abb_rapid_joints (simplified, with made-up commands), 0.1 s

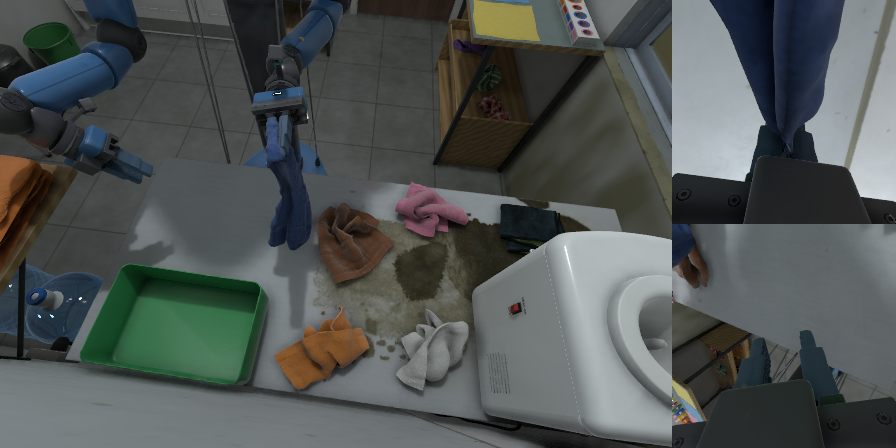R joints 2 12 98 36 -115 -3, 470 -113 966, -14 53 -84, 21 -81 -55, 30. L joints -10 -29 129 -65 -22 -127, 473 222 1114, 99 17 1, -17 97 17, 9. Torso joints 765. Base. Camera 824 367 1540, -45 -5 -89, -14 99 2
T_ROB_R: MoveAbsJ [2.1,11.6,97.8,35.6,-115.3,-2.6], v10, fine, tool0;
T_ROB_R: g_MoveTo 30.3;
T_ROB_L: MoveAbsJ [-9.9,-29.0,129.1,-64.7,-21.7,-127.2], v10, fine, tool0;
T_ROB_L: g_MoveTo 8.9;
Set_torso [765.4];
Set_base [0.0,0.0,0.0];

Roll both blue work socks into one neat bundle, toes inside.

T_ROB_L: MoveAbsJ [-12.5,-28.9,124.7,-76.7,-22.7,-116.6], v500, fine, tool0;
T_ROB_L: g_MoveTo 5.9;
Set_base [-0.1,0.2,0.0];
